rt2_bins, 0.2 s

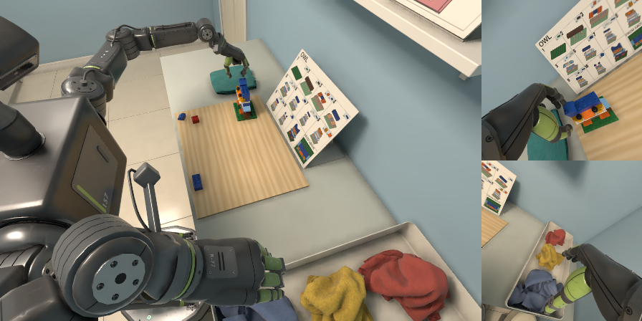R 371 -261 414, 0 0 -100, 100 0 0, 96, tips 15 -12 123, 21 106 124, 4 106 125, -13 107 122, -28 104 102. L 491 578 198, 0 -1 -100, -99 -11 0, 41, tips 15 -19 124, 24 -75 125, 7 -75 125, -10 -41 65, -22 -40 58. Base. Camera 377 -349 820, 7 59 -80, 99 -16 -3

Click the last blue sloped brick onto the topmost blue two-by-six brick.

0 128 128 128 128 128 128 0 128 128 128 128 128 128 128 128 128 128 128 128 128 128 128 93 125 126 128 128 155 146 128 128 128 128 128 128 128 128 128 128 128 128 128 128 128 128 128 128
